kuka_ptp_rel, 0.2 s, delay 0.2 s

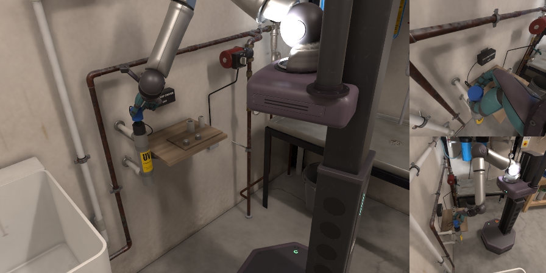R joints -2 65 33 100 64 -67 16, 607 138 216, 59 19 -79, 32 -95 1, 34, tips 14 22 124, 23 71 125, 5 71 125, -10 43 56, -22 42 51. Torso joints 856. Base. Camera -236 842 663, 54 -70 -47, -81 -58 -6

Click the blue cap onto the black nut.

PTP_REL {A1 -0.05, A2 0.35, A3 -0.18, A4 -0.19, A5 -0.25, A6 0.06, A7 0.19}
GRIP(19.3)
